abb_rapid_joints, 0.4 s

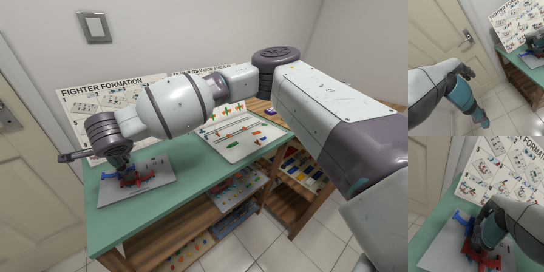R joints 135 34 -106 117 54 -79 99, 726 -19 23, 0 2 -100, 99 -15 0, 0, tips 24 49 133, 28 66 136, 9 55 88. L joints 119 86 -54 137 82 -87 51, 541 346 244, 0 0 -100, -100 0 0, 119, tips 22 14 152, 30 -130 154, 6 -130 154. Torso joints 283. Base. Head -34 36. Camera 250 -48 448, 68 -45 -58, -55 -83 0
T_ROB_R: MoveAbsJ [134.6,33.8,-105.6,116.7,54.0,-79.2,99.0], vmax, fine, tool0;
T_ROB_R: g_MoveTo 0.0;
T_ROB_R: Set_thumb [24.1,49.5,133.1];
T_ROB_R: Set_index [28.2,65.8,135.8];
T_ROB_R: Set_middle [8.6,54.5,87.9];
T_ROB_L: MoveAbsJ [119.0,85.7,-53.5,137.4,82.5,-87.2,50.9], vmax, fine, tool0;
T_ROB_L: g_MoveTo 119.0;
T_ROB_L: Set_thumb [21.6,13.6,151.9];
T_ROB_L: Set_index [29.9,-129.6,153.6];
T_ROB_L: Set_middle [5.8,-130.1,154.5];
Set_torso [283.2];
Set_base [0.0,0.0,0.0];
Set_head [-33.6,35.7];

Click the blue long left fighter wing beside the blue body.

T_ROB_R: MoveAbsJ [133.7,33.2,-106.2,116.3,52.8,-79.3,98.6], vmax, fine, tool0;
T_ROB_R: Set_thumb [24.0,51.6,132.0];
T_ROB_R: Set_index [27.9,64.7,134.7];
T_ROB_R: Set_middle [8.6,54.5,84.9];
T_ROB_L: MoveAbsJ [118.9,85.7,-53.6,137.4,82.5,-87.1,50.9], vmax, fine, tool0;
Set_base [0.0,0.1,0.0];
Set_head [-33.5,35.7];
